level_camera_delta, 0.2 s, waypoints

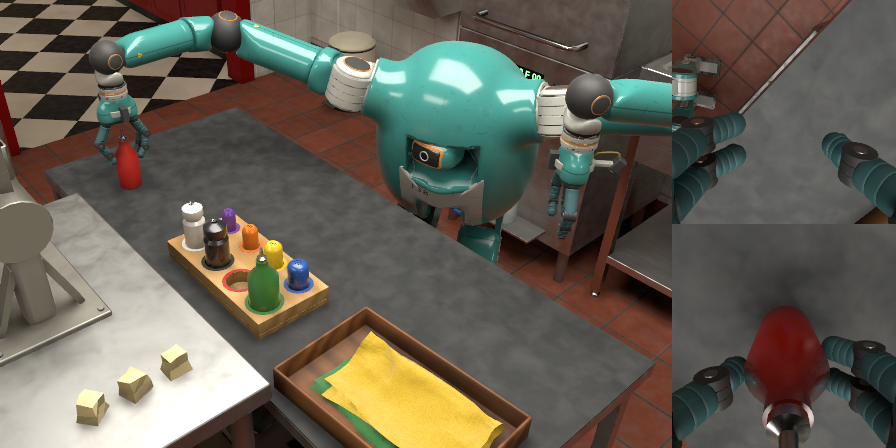R -482 820 1446, 0 100 0, 75 0 66, 46, tips 0 -31 145, 12 32 147, -12 32 147. L 401 718 1042, -1 100 -1, -16 -1 -99, 49, tips 0 34 145, 12 -33 146, -12 -33 146. Base. Camera 902, 0 57 82, 100 0 0

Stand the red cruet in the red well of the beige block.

R500499500500500500483t500522494i500482496m500482496 L500500500500500500501t500499500i500501500m500500500 B500500500
